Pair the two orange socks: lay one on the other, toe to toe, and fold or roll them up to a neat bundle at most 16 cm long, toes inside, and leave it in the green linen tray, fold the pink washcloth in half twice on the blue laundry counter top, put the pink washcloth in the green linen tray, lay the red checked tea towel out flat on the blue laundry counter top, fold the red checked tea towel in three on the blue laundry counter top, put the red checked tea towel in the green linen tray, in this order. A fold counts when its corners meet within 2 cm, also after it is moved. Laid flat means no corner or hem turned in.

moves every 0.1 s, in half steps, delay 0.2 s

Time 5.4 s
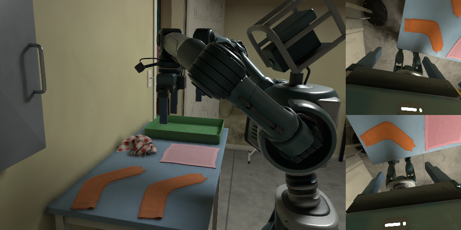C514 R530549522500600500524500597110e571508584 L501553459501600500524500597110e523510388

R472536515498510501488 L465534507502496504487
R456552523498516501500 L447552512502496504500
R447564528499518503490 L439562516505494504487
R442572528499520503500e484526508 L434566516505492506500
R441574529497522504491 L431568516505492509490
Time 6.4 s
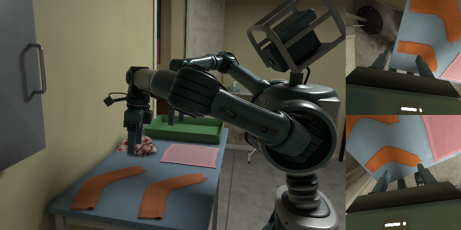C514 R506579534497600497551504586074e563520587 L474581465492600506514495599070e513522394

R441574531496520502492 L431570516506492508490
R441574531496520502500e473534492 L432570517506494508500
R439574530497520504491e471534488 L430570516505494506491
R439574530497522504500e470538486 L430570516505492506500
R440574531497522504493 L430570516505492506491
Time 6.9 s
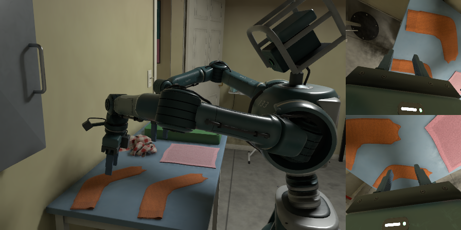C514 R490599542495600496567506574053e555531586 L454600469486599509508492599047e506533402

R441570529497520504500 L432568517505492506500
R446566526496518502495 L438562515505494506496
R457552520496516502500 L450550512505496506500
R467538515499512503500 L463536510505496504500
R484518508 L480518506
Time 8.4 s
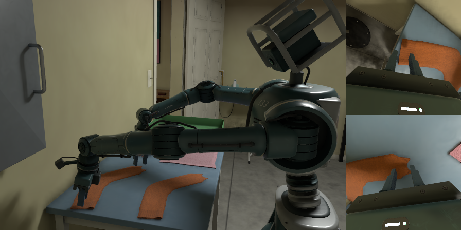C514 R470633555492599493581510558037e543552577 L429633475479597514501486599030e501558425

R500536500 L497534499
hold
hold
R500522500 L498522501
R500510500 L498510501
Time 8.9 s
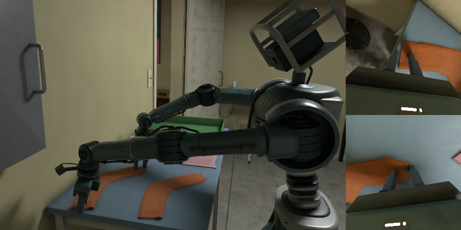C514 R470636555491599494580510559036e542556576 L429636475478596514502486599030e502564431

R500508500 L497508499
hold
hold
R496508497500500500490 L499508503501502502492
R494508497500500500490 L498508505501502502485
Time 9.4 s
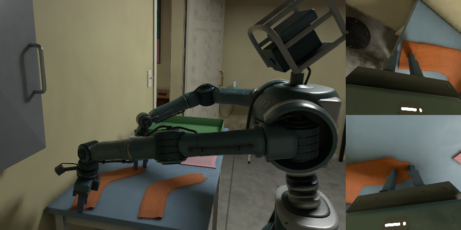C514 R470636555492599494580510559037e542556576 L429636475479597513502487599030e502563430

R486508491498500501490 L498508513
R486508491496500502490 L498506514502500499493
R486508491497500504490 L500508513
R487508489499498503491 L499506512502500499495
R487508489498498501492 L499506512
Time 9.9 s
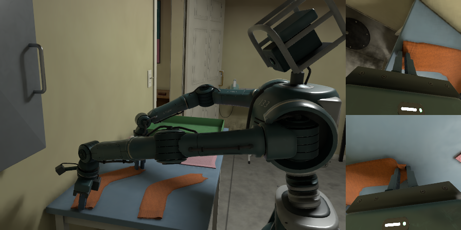C514 R469636555493600494581509558016e541556575 L429636476478597514502487599008e502563431

R489508492498500501500 L498508505
R496508497500500500495
R500504500 L501504502
R506486499 L504484500
R512458498 L510456497
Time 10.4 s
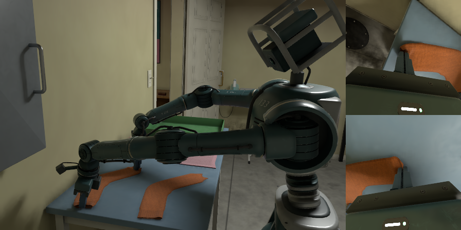C514 R466636553491599494580511559002e540557573 L429636478478597514502486599002e502564433

R519424497500502500500 L515422494
R524406494e522432525 L521404493
R533402494500502500500 L529402494498502501500e499424455
R544408493499504498500 L540408495
R565424491499506498500 L559422496500504500500
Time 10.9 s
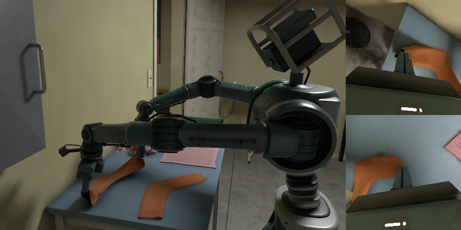C514 R471619551491599494581511558002e543547578 L433619477478597514502486599002e501553423

R585444490500506500500 L576444499
R598470489500508500500 L587470498500504500500
R604492491499508498500 L590490500497506499500
R605504490499508498500 L593504501497506499500
R599508491499508498500e559492535 L589508501499506498500e514478470
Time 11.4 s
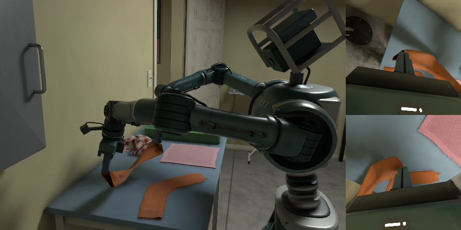C514 R492603549490599494584511553002e558534590 L452603476478596514506487599002e504536408

R581506491501508497500 L570506500
R557504493 L549506499500502500500
R528504497499502498500 L527506500
R509504500
hold
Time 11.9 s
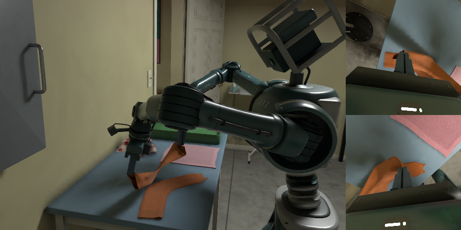C514 R514605547491599495587511548002e572532599 L471605476478597514509488599002e507531400

L498500501499502498500
hold
L500500500500500500500
hold
L500500500
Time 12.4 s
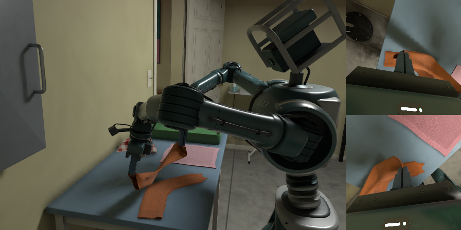C514 R514605547491599495587510547002e573532599 L471605476479597514510488599002e507531400

hold
hold
R513518491 L513518491
R528536481 L527538482
R538550473 L538552473
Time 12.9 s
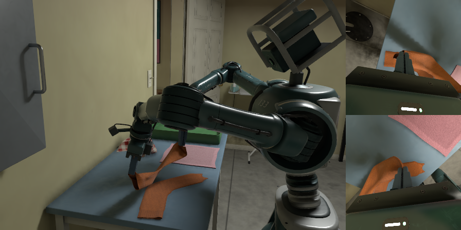C514 R515605547491599495587511547002e573532599 L472605476479597514510488599002e507531400

R543560471 L545560470
R543562471 L542562472
R538558473e482518496 L536560474e502518486
R532556479e481518494 L530558480
R525552483e482532496 L524552485
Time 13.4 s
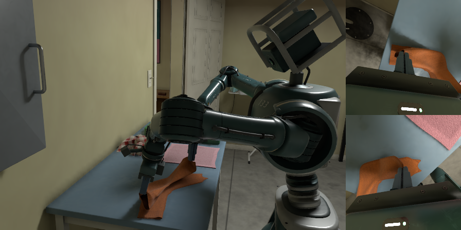C514 R526621539491599495587511548002e571537599 L483620469479597514510488599002e508536394

R519546488e489540501 L519548488
R514540493500500500510e495536503 L514540488500500500510
R512522498 L508522489
R510504502500500500516 L501506488500500500522
R510498506 L499498489
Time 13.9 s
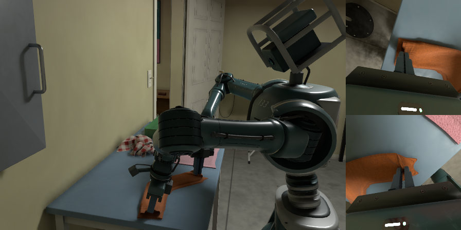C514 R531633536491599495587510548012e567546599 L488633465479597514510488599006e507541393

R510498506500500500515 L499496489500500500516e506508481
R510498506 L498496488
R510496506 L500496487
R506488503 L499478494
R503480501500500500503 L499458498
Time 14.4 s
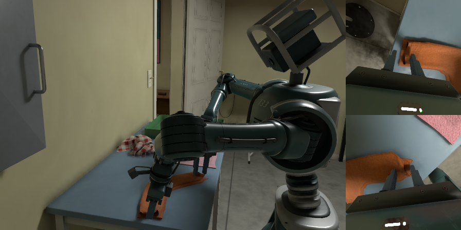C514 R534633537491599495587510548036e570546600 L488633461479597514510488599036e508543389

R500470500 L501438493
R497466499500500500511 L500424482
R496474497 L501428463
R493484495500500500509 L500440448
R493492495 L500458448
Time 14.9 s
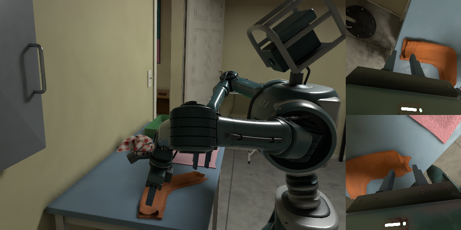C514 R534626537490599495587511547050e572544601 L488617458479597514510488599036e512537383

R495496498 L500474462
L500486482
R498500501 L500496496e504492498
hold
hold
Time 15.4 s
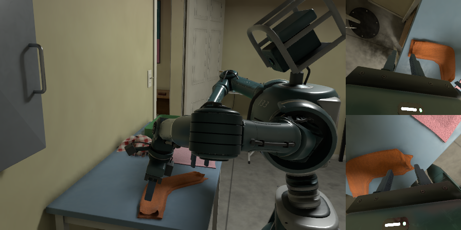C514 R533624537491599495587511547057e572542601 L488609448479597514510487599036e521535371

R502510499 L499494489499494498500
R502518499 L500488478499490494500
R500522500 L500486473498486492500
R500524500 L501486472498486492500
R500524500 L501486472499486494500
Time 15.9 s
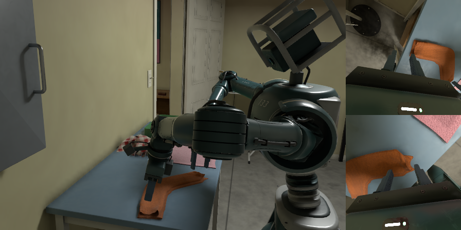C514 R533627537491599495587511548057e571543601 L488607445481597513504488599036e522534370

R500524500 L500486473499486494500
R500524500 L499486471498484492500
R500524500e492504497 L499486471498486492500
R500522500 L500486475498486492500
R500518500500500500489 L501486477499486494500
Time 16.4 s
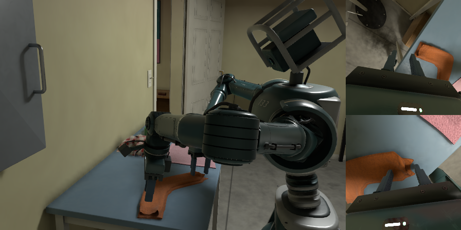C514 R533634537491599495587511548057e569547600 L488603437486599509489490599036e526534366

R496512497 L500488475497488495500
R489508497498500501479 L500488473496488493500
R482508491 L496488475496486493500
R482508491498500501485 L498488474497486495500
R482508491 L500486473497486495500
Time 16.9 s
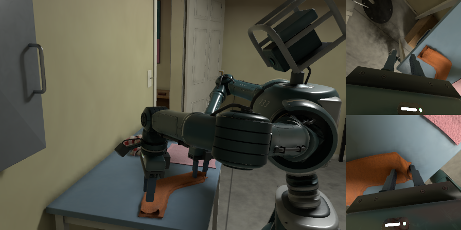C514 R533636537492600496588509547036e567548599 L489599430492600506476493597036e530535363

R485508492498500501490 L498486474496486493500e509494495
R487508493498500501490 L498486474496486493500e509492495
R491510496500500500492 L500486473497486495500
R491510496500500500494 L500488475497486495500
R494510497 L499488476497488495500
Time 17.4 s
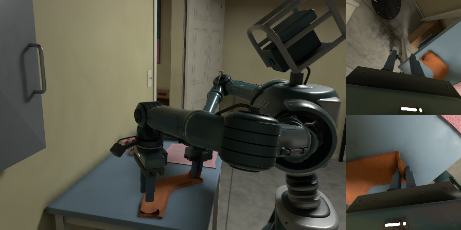C514 R529636534491599495587511547009e564548597 L488595423497600502463497593036e532534361

R495512498 L498492488498492496500
R497508499 L498498496
R492490493502496499500
R485468485504492498500
R480440474504486498500
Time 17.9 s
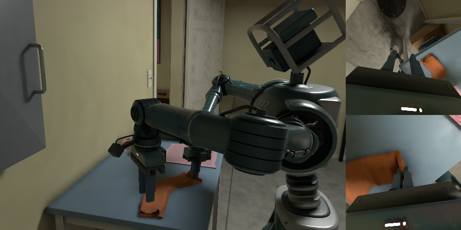C514 R528636533491599495587511548006e563548596 L488593419500600501456499590036e534535359

R478424471504484498500
R480430474504486500500
R485450483504490498500e489464483
R491474491502494499500
hold
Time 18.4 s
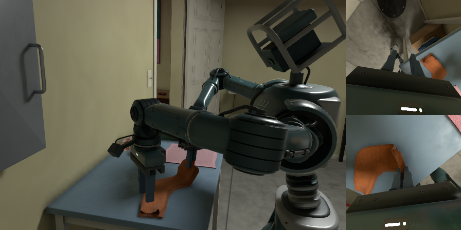C514 R522620527492600497581508558006e558540592 L488593419500600500456500590036e534535359

hold
hold
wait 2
R491490487502492499500
R479476473504484498500
R464464458505476497500
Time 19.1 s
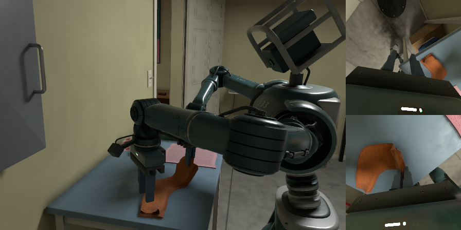C514 R521618526492600498580507560006e557537590 L488593419500600500456499590036e534535359

R457458448508472498500
R452460444508468498500
R452468442507466496500
R453482441507466496500
R453498441509468495500
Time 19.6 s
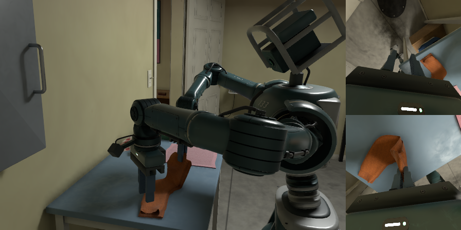C514 R512608514495600502564502577006e547532578 L488593419500600500456500590036e534535359

R453514441508468494500e455514422
R452528444506468495500e460522424
R456540446505470497500e467530427
R458548450505472497500
R464550458504476495500
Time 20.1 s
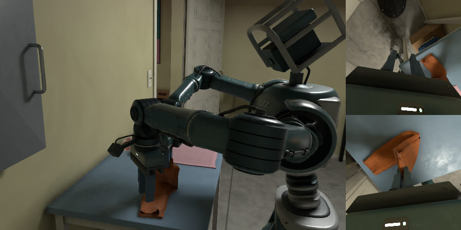C514 R499609498499600508537493593006e534535557 L488593419500600500456500590036e534535359

R471554466503480496500
R476554472504482498500
R481552476502486499500
R483546480502490499500
R486538482502490499507
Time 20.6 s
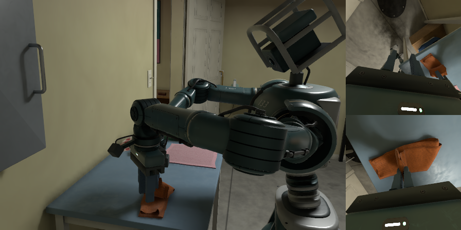C514 R490623487501599513515487598006e529547539 L488593419500600500456500590036e534535359

R493520486
R495504487500498500519
R498496488
R498496488500500500518
R500496487
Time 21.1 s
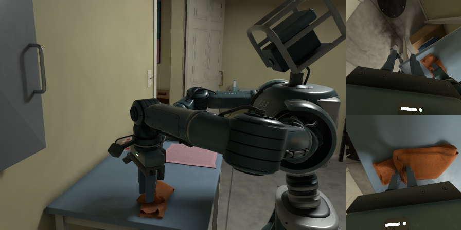C514 R487631482502599514508486599022e528553532 L488593419500600500456500590036e534535359

R500492487
R499476494
R500458500
R503438510496502502500
R507428521495506503505
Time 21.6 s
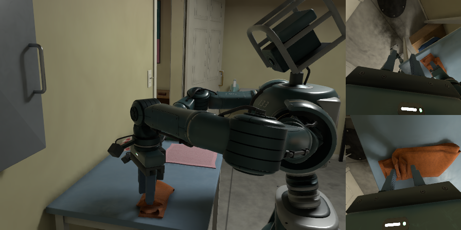C514 R486628479502599514508486599040e528552529 L488593419500600500456500590036e534535359

R516444548487512505500
R526468572478516505506
R531492585475520504500e534486634
R532512587475520504504e544498628
R531526581475518504500
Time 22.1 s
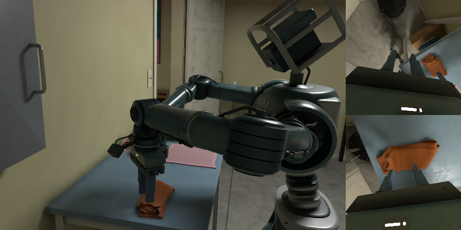C514 R490613489498600504516497599050e531542548 L488593419500600501456499590036e534535359

R527532574477516503500
R522528559483514502500
R515520542489510501500
R508512520
R503504505499500498503
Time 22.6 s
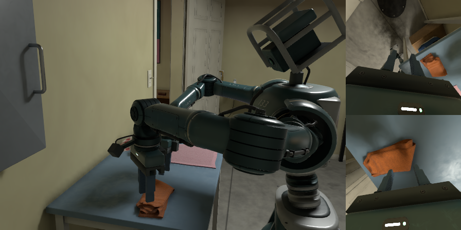C514 R497619510493598483532519593054e544545578 L488593419500600500456500590036e534535359

hold
R498500501500500500500
hold
hold
hold
